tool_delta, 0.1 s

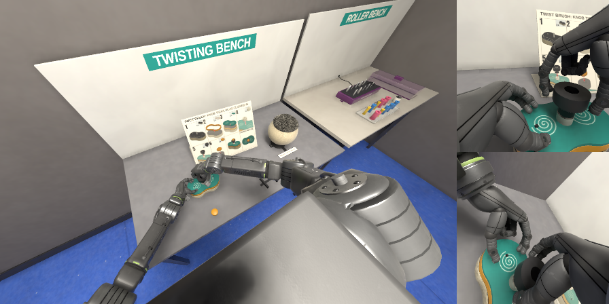R -137 685 368, 2 100 0, -91 2 41, 55, tips 13 5 104, 20 72 105, 5 73 105, -8 34 51, -18 33 47. L -179 722 345, 55 70 44, 54 10 -84, 41, tips 14 -13 105, 20 -67 105, 5 -66 105, -8 -34 56, -17 -33 50. Base. Head -31 52. Camera 789, 0 79 62, 100 0 0

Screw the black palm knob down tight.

R495500500499500432499t500500500i500500500m500500500r500500504l500500502 L493502506500499500499t489500498i500500500m499502500r499500500l500500500 B500500500 E500500
